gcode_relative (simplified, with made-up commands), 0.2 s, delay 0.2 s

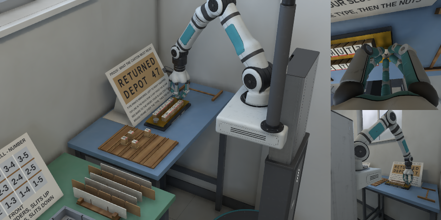R 530 -192 62, 0 0 -100, -90 -43 0, 19, tips 0 -18 146, 21 -6 148, 10 14 145, -10 14 146, -16 -5 146. Base. Camera -392 1678 1220, 41 -75 -51, -88 -47 -1

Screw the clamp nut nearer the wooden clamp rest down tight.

G91 G1 X0.1 Y-0.3 Z-0.2 A0.0 B0.1 C22.4 S18.8
M100 (thumb) 0.0 -1.2 0.7
M100 (index) 1.2 -0.4 1.2
M100 (middle) 0.8 1.0 1.3
M100 (ring) -1.6 0.9 0.7
